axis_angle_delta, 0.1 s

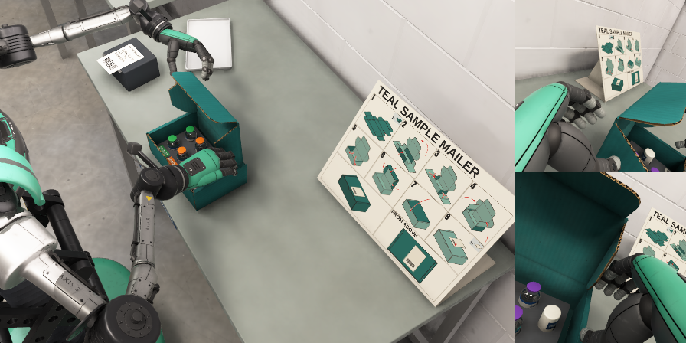R 467 -118 935, 40 23 -89, 91 2 42, 52, tips 15 14 124, 21 80 125, 4 80 125, -12 81 122, -27 83 109. L 534 117 1012, -28 -79 -54, -88 43 -18, 52, tips 15 -14 124, 21 -81 125, 4 -80 125, -13 -81 121, -28 -83 110. Base. Camera 166 -848 1947, 30 53 -79, 86 -51 -1

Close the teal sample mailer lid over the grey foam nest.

right position: 0.0 0.0 -0.3; rotation: 0.04 0.15 0.99 0.1; gripper: 5.2; thumb: 0.0 -0.1 0.0; index: 0.0 0.0 0.0; middle: 0.0 0.0 0.0; ring: 0.0 0.0 0.0; little: 0.0 0.1 0.0
left position: 0.0 0.0 0.0; gripper: 5.2; thumb: 0.0 0.0 0.0; index: 0.0 -0.1 0.0; middle: 0.0 0.0 -0.1; ring: 0.0 0.0 0.0; little: 0.0 0.1 0.0
base: 0.0 0.0 0.0
